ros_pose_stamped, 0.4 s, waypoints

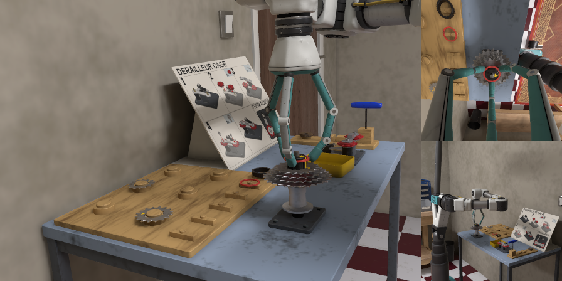R 351 -82 118, 0 0 -100, -89 45 0, 39, tips 0 -25 199, 22 13 199, -23 14 199. Camera 110 588 322, 51 -83 -23, -86 -51 -7
pose: {position: {x: 0.3508, y: -0.0821, z: 0.1179}, orientation: {x: -0.523, y: 0.853, z: -0.001, w: 0.000}}
gripper: {position: 0.0392}
thumb: {thumb_x: 0.0000, thumb_y: -0.0253, thumb_z: 0.1991}
index: {index_x: 0.0221, index_y: 0.0129, index_z: 0.1991}
middle: {middle_x: -0.0234, middle_y: 0.0136, middle_z: 0.1987}

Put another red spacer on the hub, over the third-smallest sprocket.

pose: {position: {x: 0.3505, y: -0.0824, z: 0.1139}, orientation: {x: -0.523, y: 0.853, z: -0.001, w: 0.000}}
gripper: {position: 0.0246}
thumb: {thumb_x: 0.0000, thumb_y: -0.0213, thumb_z: 0.1979}
index: {index_x: 0.0160, index_y: 0.0095, index_z: 0.1978}
middle: {middle_x: -0.0170, middle_y: 0.0103, middle_z: 0.1977}
